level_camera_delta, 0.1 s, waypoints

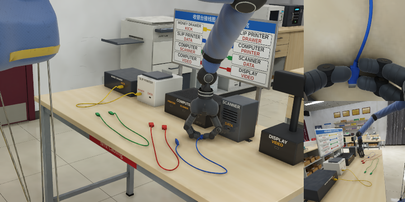R 227 625 1457, 0 100 0, -98 -1 20, 8, tips 0 -16 156, 15 15 159, -15 15 159. Base. Camera 1426, 1 31 95, 100 -4 0

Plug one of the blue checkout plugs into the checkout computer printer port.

R500501500500500500492t500508496i500491496m500491496 B500500500
